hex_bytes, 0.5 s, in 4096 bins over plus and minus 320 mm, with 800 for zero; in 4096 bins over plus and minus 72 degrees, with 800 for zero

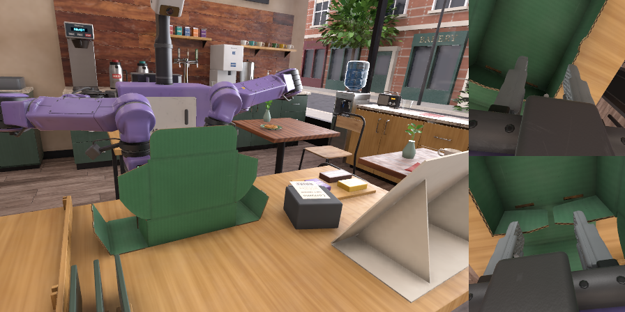R -209 324 593, 0 100 -1, 47 -1 -88, 61. L -77 287 693, -27 95 -17, -68 -7 73, 45. Base. Camera 401, 2 31 95, 100 -5 0

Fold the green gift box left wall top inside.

8008008008008008005965CF6EF71383C7BE489FFF800800800
